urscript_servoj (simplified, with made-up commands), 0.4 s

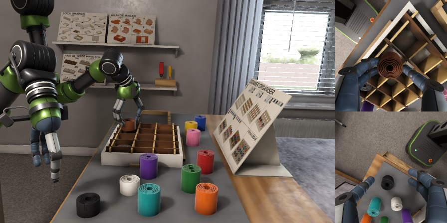R joints 27 -9 139 -16 -93 -161, 359 -396 137, -1 0 -100, -60 80 0, 73, tips 0 -45 146, 12 44 146, -12 44 146. L joints -26 4 119 -36 -100 -131, 472 100 106, 1 0 -100, 80 60 1, 47, tips 0 32 145, 12 -32 146, -12 -33 147. Torso joints 602. Base. Camera 607 -985 415, 1 97 -24, 100 0 4
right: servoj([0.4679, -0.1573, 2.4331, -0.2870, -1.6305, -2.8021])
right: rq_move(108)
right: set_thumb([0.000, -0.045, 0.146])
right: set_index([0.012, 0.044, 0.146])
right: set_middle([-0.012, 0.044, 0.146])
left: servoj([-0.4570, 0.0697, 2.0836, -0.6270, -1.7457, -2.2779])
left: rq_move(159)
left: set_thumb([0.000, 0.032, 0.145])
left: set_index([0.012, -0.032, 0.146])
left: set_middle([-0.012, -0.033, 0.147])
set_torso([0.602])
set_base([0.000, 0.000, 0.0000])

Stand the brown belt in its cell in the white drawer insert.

right: rq_move(107)
right: set_thumb([0.000, -0.045, 0.145])
right: set_index([0.012, 0.045, 0.146])
right: set_middle([-0.012, 0.045, 0.146])
left: servoj([-0.4614, 0.0525, 2.0608, -0.6252, -1.7156, -2.2511])
left: rq_move(189)
left: set_thumb([0.000, 0.009, 0.139])
left: set_index([0.012, -0.014, 0.141])
left: set_middle([-0.012, -0.013, 0.142])
set_base([0.000, 0.000, 0.0002])
